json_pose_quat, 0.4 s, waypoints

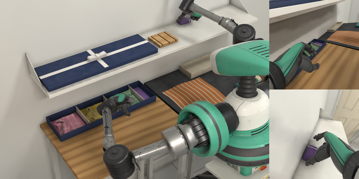R 765 -316 1133, 55 -5 -83, -3 -100 5, 94, tips 15 -8 124, 24 101 126, 7 101 126, -10 40 66, -22 39 60. L 518 210 915, -1 -48 -88, -82 50 -27, 35, tips 15 -22 124, 24 -72 125, 6 -72 125, -10 -40 66, -21 -39 59. Base. Camera -701 983 2119, 67 -44 -60, -55 -83 0
{"right": {"position": [0.765, -0.316, 1.133], "rotation": [0.027, 0.957, -0.005, 0.288], "gripper": 0.094, "thumb": [0.015, -0.008, 0.124], "index": [0.024, 0.101, 0.126], "middle": [0.007, 0.101, 0.126], "ring": [-0.010, 0.040, 0.066], "little": [-0.022, 0.039, 0.060]}, "left": {"position": [0.518, 0.210, 0.915], "rotation": [0.116, 0.449, -0.859, 0.216], "gripper": 0.035, "thumb": [0.015, -0.022, 0.124], "index": [0.024, -0.072, 0.125], "middle": [0.006, -0.072, 0.125], "ring": [-0.010, -0.040, 0.066], "little": [-0.021, -0.039, 0.059]}, "base": [0.000, 0.000, 0.000]}

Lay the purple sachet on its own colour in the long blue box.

{"right": {"position": [0.766, -0.315, 1.122], "gripper": 0.093, "thumb": [0.015, -0.007, 0.125], "middle": [0.006, 0.102, 0.125], "little": [-0.021, 0.039, 0.060]}, "left": {"index": [0.023, -0.072, 0.125], "ring": [-0.010, -0.041, 0.066], "little": [-0.021, -0.040, 0.059]}}
